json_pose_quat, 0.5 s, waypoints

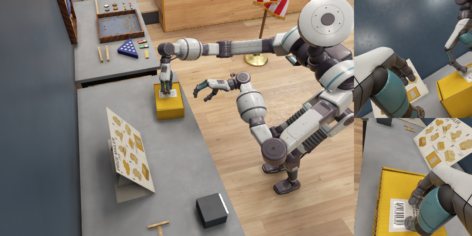R 855 -330 113, -11 8 -99, 55 84 1, 28, tips 22 34 153, 30 82 154, 6 82 154. L 709 -131 189, 65 -6 -76, -76 7 -65, 62, tips 21 -17 153, 29 -99 154, 6 -99 155. Base. Camera 1150 1023 1303, -17 -67 -72, -96 27 -2
{"right": {"position": [0.855, -0.330, 0.113], "rotation": [0.064, -0.283, -0.957, -0.024], "gripper": 0.028, "thumb": [0.022, 0.034, 0.153], "index": [0.030, 0.082, 0.154], "middle": [0.006, 0.082, 0.154]}, "left": {"position": [0.709, -0.131, 0.189], "rotation": [0.232, -0.632, 0.694, -0.257], "gripper": 0.062, "thumb": [0.021, -0.017, 0.153], "index": [0.029, -0.099, 0.154], "middle": [0.006, -0.099, 0.155]}, "base": [0.000, 0.000, 0.000]}

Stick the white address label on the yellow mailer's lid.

{"right": {"position": [0.855, -0.330, 0.108], "rotation": [0.066, -0.283, -0.956, -0.024], "gripper": 0.027}, "left": {"position": [0.710, -0.131, 0.189], "rotation": [0.233, -0.632, 0.693, -0.258], "middle": [0.006, -0.099, 0.154]}}
